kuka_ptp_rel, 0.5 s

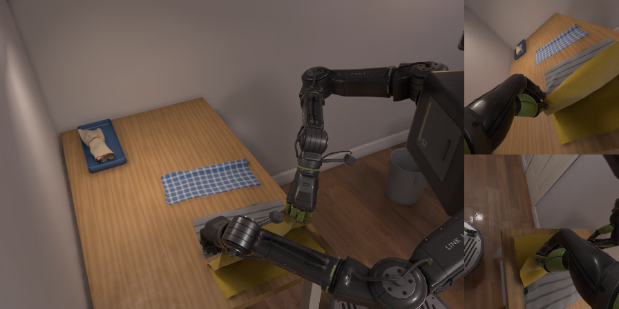R joints 77 31 -92 113 68 -57 9, 396 2 874, 3 -12 -99, 27 96 -11, 0, tips 14 39 125, 19 53 126, 4 52 126, -13 47 121, -28 49 110. L joints 69 30 -69 64 95 -54 -38, 620 113 889, 5 -10 -99, -49 86 -11, 0, tips 15 -40 125, 23 -53 126, 3 -50 126, -13 -47 121, -28 -49 109. Torso joints 410. Base. Camera 572 751 1672, 2 -80 -60, -100 0 -4

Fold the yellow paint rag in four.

R: PTP_REL {A1 -0.75, A2 -5.14, A3 -1.94, A4 -2.06, A5 -3.40, A6 -3.04, A7 3.47}
L: PTP_REL {A1 -4.72, A2 3.53, A3 2.70, A4 1.91, A5 2.58, A6 2.65, A7 -5.09}
